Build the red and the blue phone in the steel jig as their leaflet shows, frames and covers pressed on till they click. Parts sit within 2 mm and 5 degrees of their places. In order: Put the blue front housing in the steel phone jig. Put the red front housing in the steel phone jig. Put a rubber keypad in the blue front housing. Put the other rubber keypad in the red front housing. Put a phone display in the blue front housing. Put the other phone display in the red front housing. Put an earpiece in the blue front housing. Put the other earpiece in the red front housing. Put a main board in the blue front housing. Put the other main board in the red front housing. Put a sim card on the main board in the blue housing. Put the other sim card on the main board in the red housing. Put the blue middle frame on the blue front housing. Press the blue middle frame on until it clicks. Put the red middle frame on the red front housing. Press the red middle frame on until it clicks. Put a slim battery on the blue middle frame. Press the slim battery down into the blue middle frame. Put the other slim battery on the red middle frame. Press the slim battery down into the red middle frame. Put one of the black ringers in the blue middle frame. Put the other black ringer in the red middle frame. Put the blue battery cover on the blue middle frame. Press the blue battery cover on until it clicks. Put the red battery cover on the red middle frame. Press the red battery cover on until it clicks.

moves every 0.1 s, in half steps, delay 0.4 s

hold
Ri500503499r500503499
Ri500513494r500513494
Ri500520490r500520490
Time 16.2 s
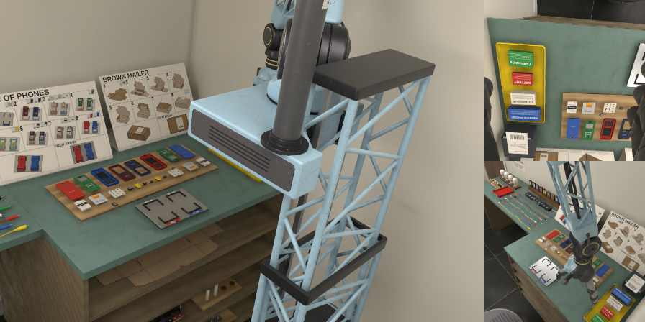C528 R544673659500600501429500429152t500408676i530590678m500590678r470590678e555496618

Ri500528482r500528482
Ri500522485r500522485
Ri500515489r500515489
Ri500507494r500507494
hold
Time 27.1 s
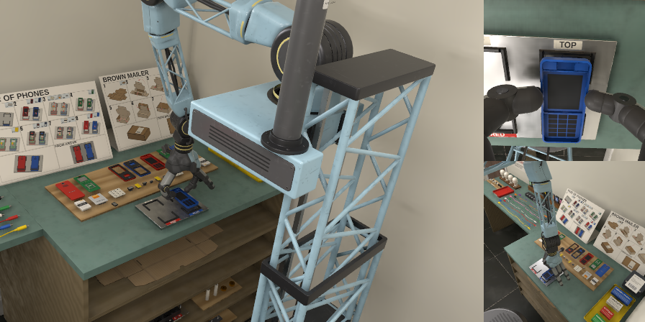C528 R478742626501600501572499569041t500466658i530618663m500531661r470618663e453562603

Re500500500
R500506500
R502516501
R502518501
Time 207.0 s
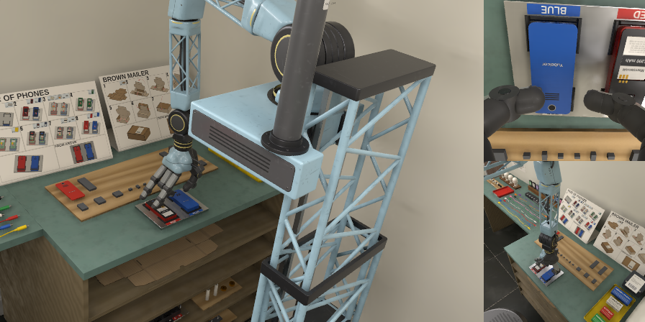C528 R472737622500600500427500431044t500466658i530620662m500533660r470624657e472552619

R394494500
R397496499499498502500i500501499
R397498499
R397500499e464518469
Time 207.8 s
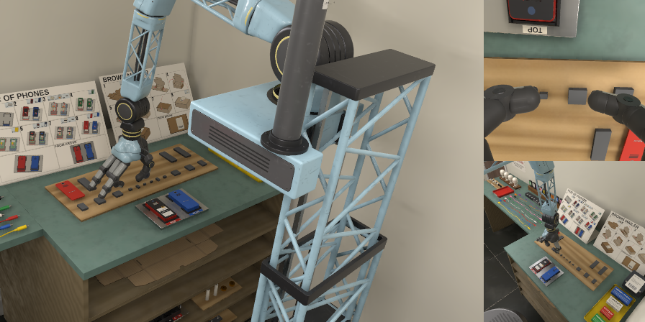C528 R430733622499600499429499430048t500463658i530624657m500534660r470625657e458553607

R397510499
R400514499499498502500
R402516499
R423520501
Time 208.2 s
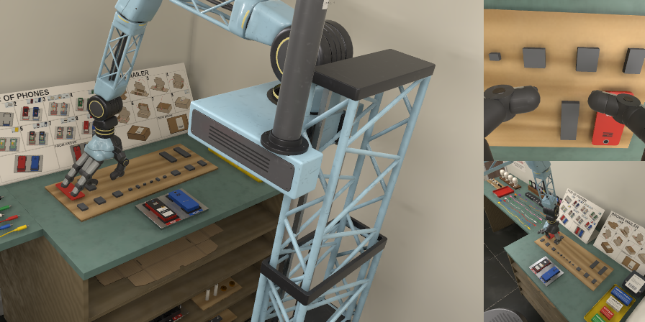C528 R408734622499600499429499430048t500463658i530624657m500534660r470625657e452559601

R445522499
R472514497
hold
R502500501
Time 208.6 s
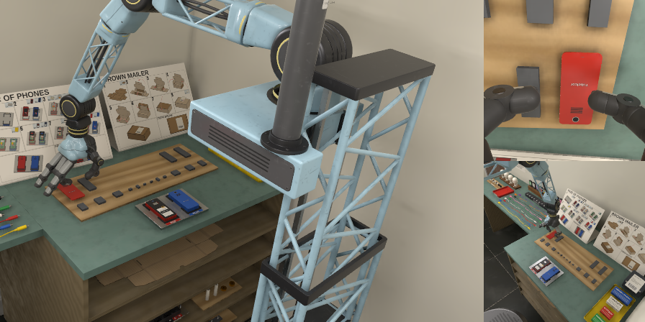C528 R389738621499600499430498429048t500463658i530624657m500534660r470625657e447571596

hold
R500504500
R500516500
R502530501
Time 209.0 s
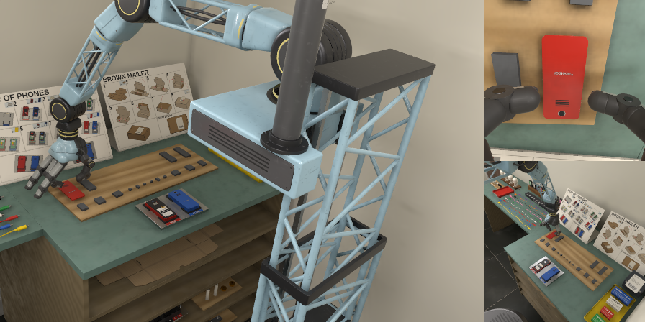C528 R385739621498600499430498429048t500463658i530624657m500534660r470625657e446575595

R501530503
R499520502
R500512500
R500506500
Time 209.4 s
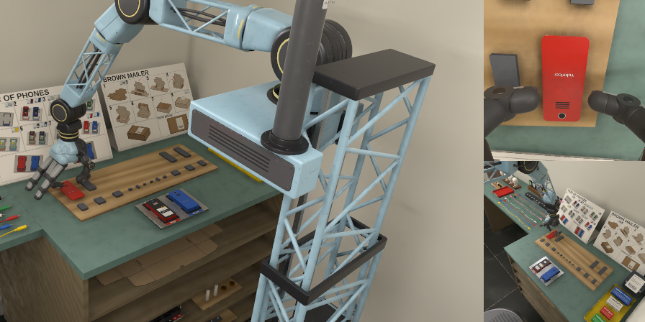C528 R385743621498600499430498429048t500463658i530624657m500534660r470625657e446578595

hold
R500500500
hold
hold
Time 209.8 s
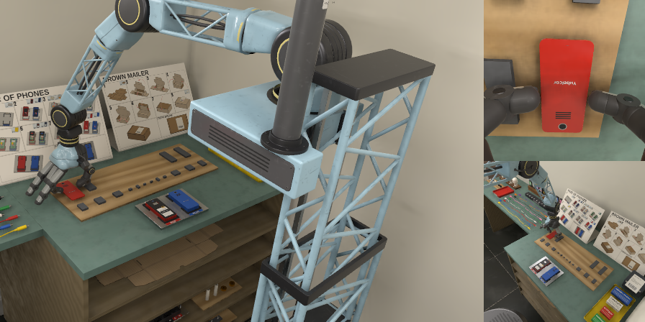C528 R385746621498600499430498429048t500463658i530624657m500534660r470625657e446581595

Rt500503500m500497500
Rt500504500m500495500
hold
Rt500503500m500495500
Rm500499500
Rt500502499i500498502r500497502
Ri500496504r500496504
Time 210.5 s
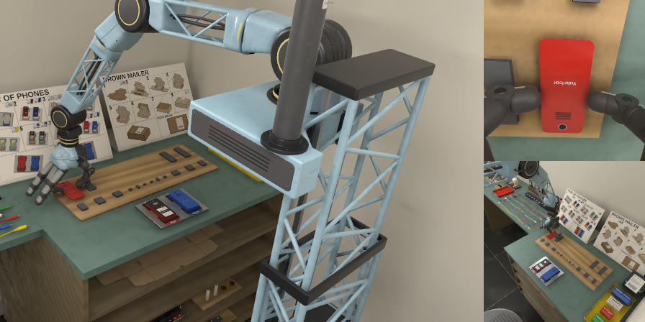C528 R385746621498600499430498429042t500466658i530624657m500531660r470625657e446581595

Ri500495504m500498499r500495504
hold
hold
R500488500i500499501r500499501
R504474500
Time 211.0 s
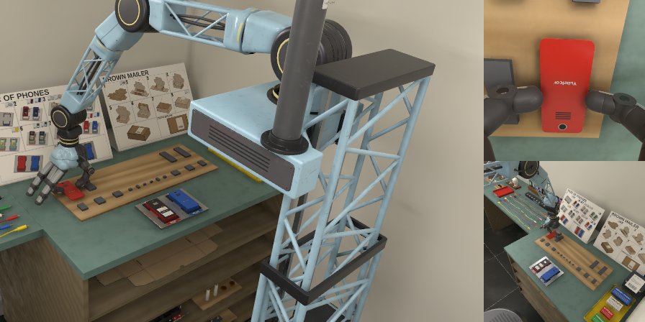C528 R385746621498600499430498429041t500467658i530623659m500531660r470622659e446581595

R521462497
R545460491
R573464485
R595468481
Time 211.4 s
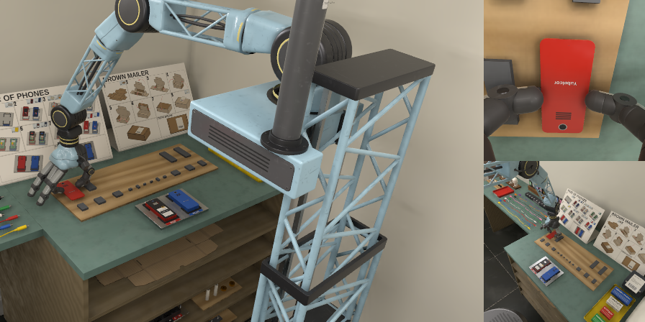C528 R385744621498600499430498429041t500467658i530619662m500531660r470619662e446579595

R609476479
R611482480500502500500
R612490478
R610494477498502499500
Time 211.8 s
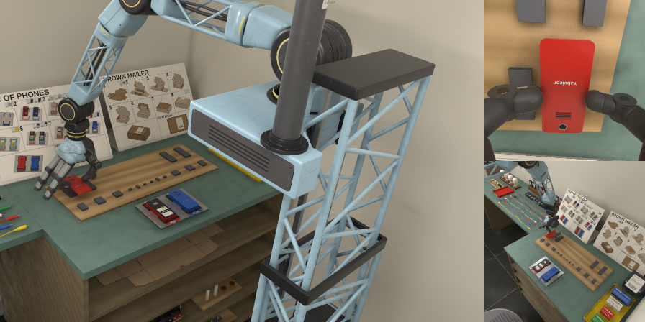C528 R396737619497600499430498429041t500467658i530619662m500531660r470618662e449564598

R612498478
R611502480
R610506477
R610510477498502499500
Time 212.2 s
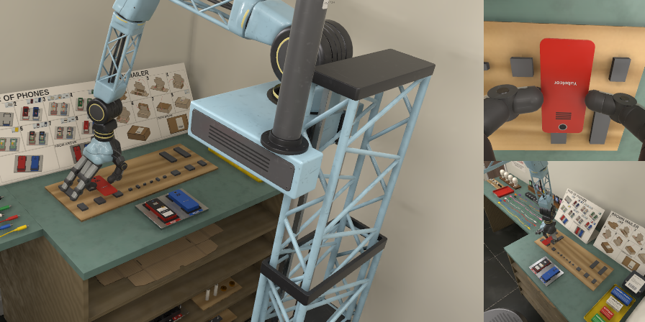C528 R419734615497600500429497430041t500467658i530618662m500531660r470618662e453553601

R609514479
R606518482
R584524484
R558524487499502497500
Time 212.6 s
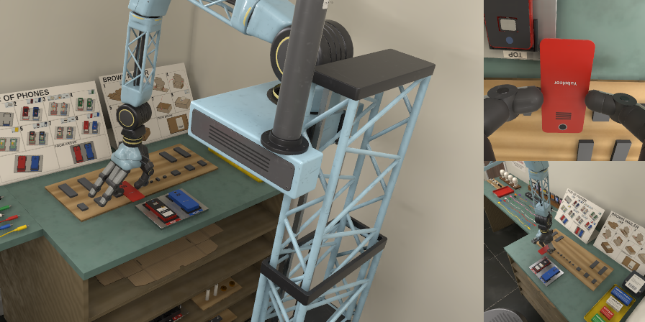C528 R442734610497600499429497430041t500467658i530618662m500531660r470618662e458550606

R530516495
hold
hold
hold
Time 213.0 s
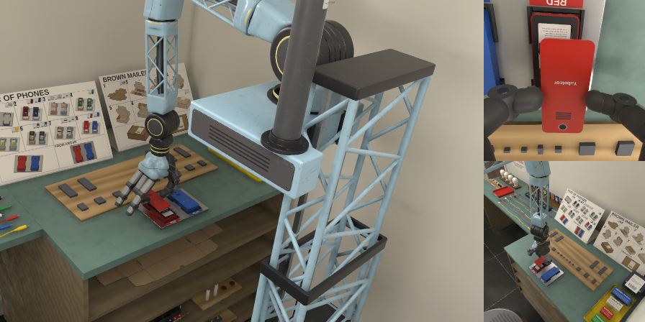C528 R461739607497600498428496431041t500467658i530618662m500531660r470618662e461554610

R500510500
R500518500
R500518500
R497510501502500501500
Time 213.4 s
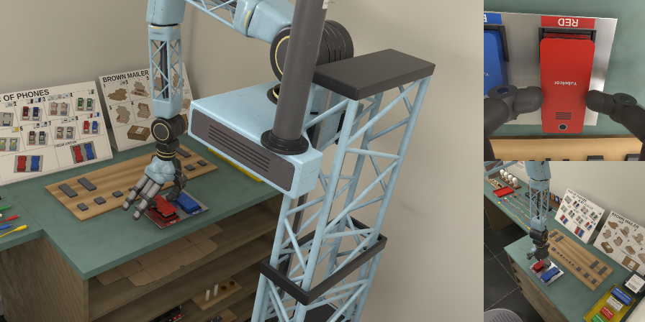C528 R464740606498600498428497431041t500467658i530618662m500531660r470618662e461555610

R500504500
R501502498
hold
hold
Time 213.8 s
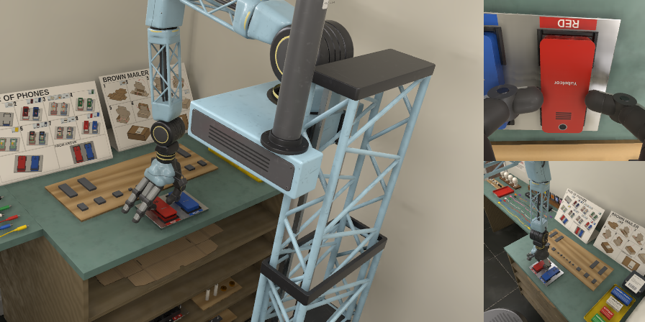C528 R464743607498600498428497431041t500467658i530618662m500531660r470618662e460558610

hold
R500500500t500501500m500499500
Rt500501500m500499500
Rt500499500m500501500
hold
Rt500498500m500502500
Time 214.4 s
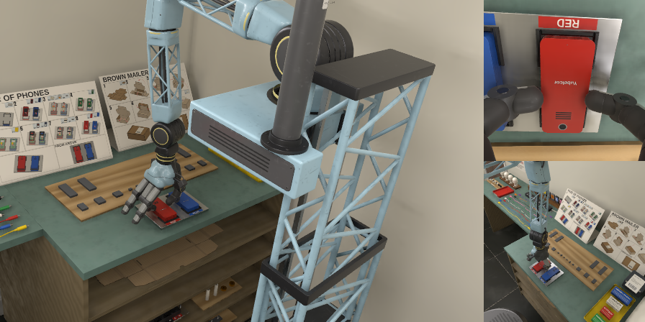C528 R464743606497600499428497431041t500467658i530618662m500531660r470618662e460559609

Rt500497500i500503498m500502500r500503498
Rt500498500i500504496r500504496
Ri500505496r500504496
Rr500502498
Rr500503497
Ri500501499r500503497
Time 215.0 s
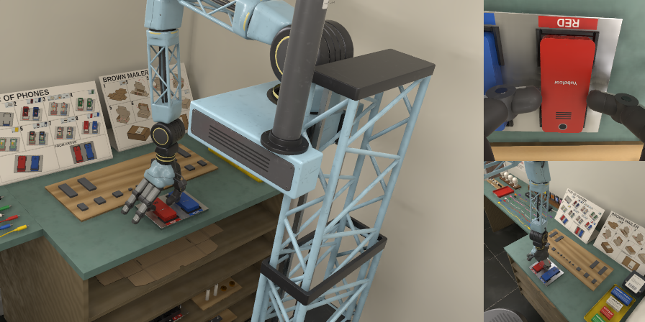C528 R464743606497600499428497431045t500465658i530621661m500533661r470622660e460559609

Rr500503497
Rr500506494
hold
hold
R500492500t500502500m500496500
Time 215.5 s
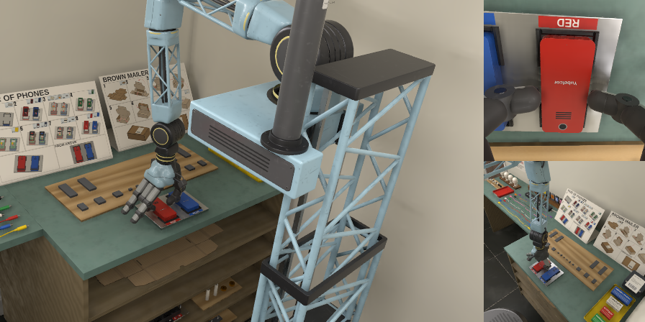C528 R464743606497600499428497431046t500464658i530624658m500534661r470618663e460559609

R500484500t500505500m500492500
R499486497501500498500t500509500m500489500
R497496496503500495500t500506500m500494500
R497504496t500505500m500494500
R498506499t500503500
hold
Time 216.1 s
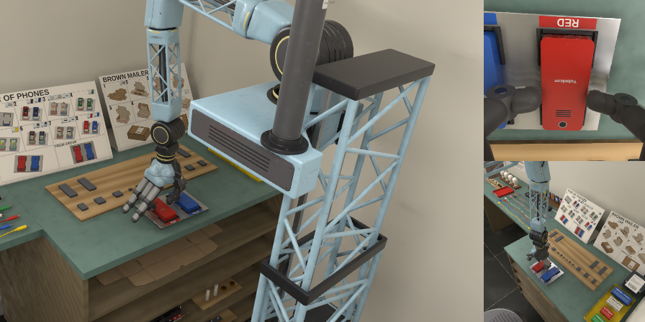C528 R464741606498600499428497431039t500467658i530623658m500529661r470619662e459556609

R501504503t500503500
Rt500501499m500499499
Rt500503498i500500499m500493497r500504496
Rt500501500i500501498m500500499r500506495
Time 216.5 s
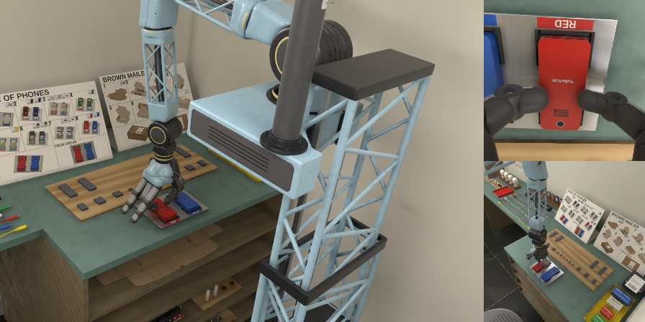C528 R463742606500600500427500431026t500473658i530623658m500522661r470619662e456557606

Rt500502499i500502498m500498499
Rt500502500i500505496m500503501r500505496
R501506498t500502500m500502501r500503497
R501514498
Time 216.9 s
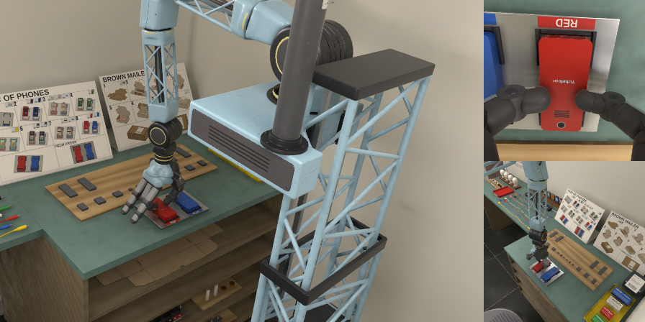C528 R463742606500600500428500431020t500475657i530622660m500518659r470619662e457558606

R500516500i500501499
R500516500t500500501
R500520500
R500524500i500499501r500499501
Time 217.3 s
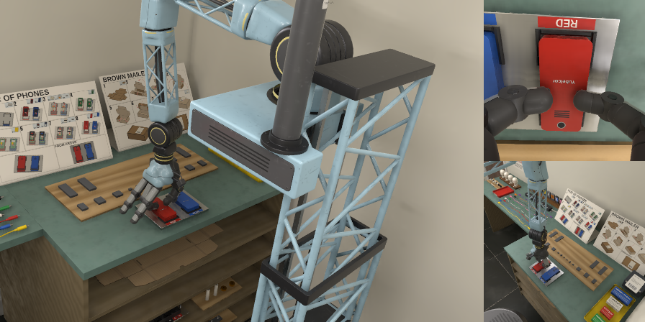C528 R463743606500600500428500431020t500477657i530624658m500520659r470624658e456559606

R498522499i500498502r500497502
Rr500497503
Rr500497502
hold
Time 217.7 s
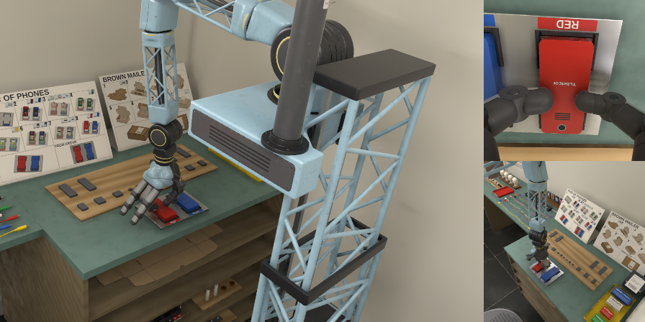C528 R464744606500600500428500431021t500477656i530624657m500521658r470625657e456560606

R498516499m500500502r500498501
R498488499t500496505m500504505r500501499
R498456499t500489508i500501499m500513509r500503498
R503434499t500482509i500502498m500518509r500504497
